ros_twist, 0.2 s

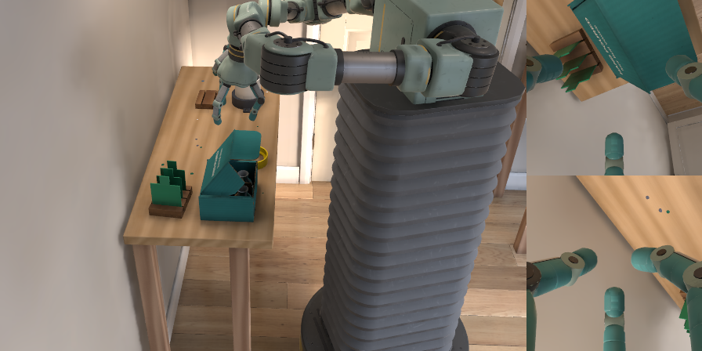R 438 -415 237, 53 -24 -81, 0 96 -29, 33, tips 0 -24 146, 21 12 147, -21 12 146. L 468 -99 284, 16 -5 -99, -94 28 -17, 89, tips 0 53 147, 46 -26 147, -46 -26 147. Base. Camera 679 1188 1042, -18 -79 -59, -98 22 0

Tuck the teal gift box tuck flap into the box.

right_twist: {linear: {x: 0.002, y: -0.009, z: 0.007}, angular: {x: -0.04, y: 0.04, z: 0.03}}
right_gripper: {position: 0.032}
right_thumb: {thumb_x: 0.000, thumb_y: 0.000, thumb_z: 0.000}
right_index: {index_x: 0.000, index_y: 0.000, index_z: 0.000}
right_middle: {middle_x: 0.000, middle_y: 0.000, middle_z: 0.000}
left_twist: {linear: {x: 0.000, y: -0.002, z: 0.000}, angular: {x: 0.00, y: 0.00, z: 0.00}}
left_gripper: {position: 0.089}
left_thumb: {thumb_x: 0.000, thumb_y: 0.000, thumb_z: 0.000}
left_index: {index_x: 0.000, index_y: 0.000, index_z: 0.000}
left_middle: {middle_x: 0.000, middle_y: 0.000, middle_z: 0.000}
cmd_vel: {linear: {x: 0.000, y: 0.000}, angular: {z: 0.00}}
